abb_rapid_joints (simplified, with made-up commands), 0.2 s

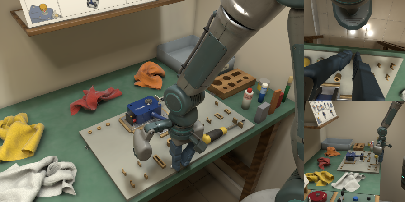R joints -3 15 140 0 25 21, 367 17 51, 0 0 -100, 31 95 0, 8. Torso joints 113. Base. Camera 13 436 695, 59 -53 -60, -66 -75 0
MoveAbsJ [-2.9,14.6,140.4,-0.1,24.8,21.2], v10, fine, tool0;
g_MoveTo 7.8;
Set_torso [113.4];
Set_base [0.0,0.0,0.0];

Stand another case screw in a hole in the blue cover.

MoveAbsJ [-2.9,14.4,140.3,-0.1,25.0,20.4], v10, fine, tool0;
g_MoveTo 8.9;
